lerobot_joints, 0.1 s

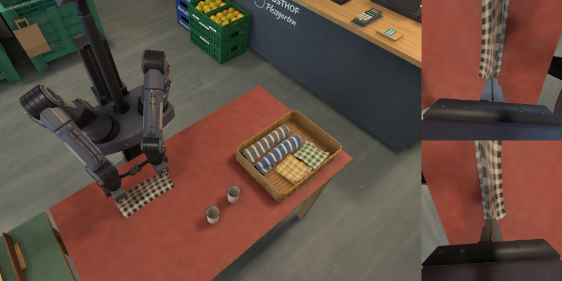R joints -4 32 -6 105 -23 49 -75, 444 -228 120, -5 0 -100, 100 1 -5, 2. L joints -39 51 -10 90 -10 52 -51, 442 -35 119, -4 0 -100, -100 -1 4, 2. Torso joints 534. Base. Camera 1092 -213 1216, -48 34 -80, 59 81 -1
{"right_j1.pos": -4.2, "right_j2.pos": 31.6, "right_j3.pos": -6.3, "right_j4.pos": 104.6, "right_j5.pos": -22.7, "right_j6.pos": 48.8, "right_j7.pos": -75.3, "right_grip.pos": 2, "left_j1.pos": -38.8, "left_j2.pos": 50.9, "left_j3.pos": -10.3, "left_j4.pos": 90.4, "left_j5.pos": -10.0, "left_j6.pos": 52.1, "left_j7.pos": -50.8, "left_grip.pos": 2, "t1.pos": 534.5, "forward.pos": 0.0, "left.pos": 0.0, "turn_left.pos": 0.0}

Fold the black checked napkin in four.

{"right_j1.pos": -4.9, "right_j2.pos": 28.9, "right_j3.pos": -6.0, "right_j4.pos": 105.4, "right_j5.pos": -22.0, "right_j6.pos": 52.6, "right_j7.pos": -75.0, "right_grip.pos": 2, "left_j1.pos": -39.2, "left_j2.pos": 48.6, "left_j3.pos": -9.5, "left_j4.pos": 91.2, "left_j5.pos": -9.2, "left_j6.pos": 55.0, "left_j7.pos": -50.7, "left_grip.pos": 3, "t1.pos": 534.4, "forward.pos": -0.1, "left.pos": 0.0, "turn_left.pos": 0.0}
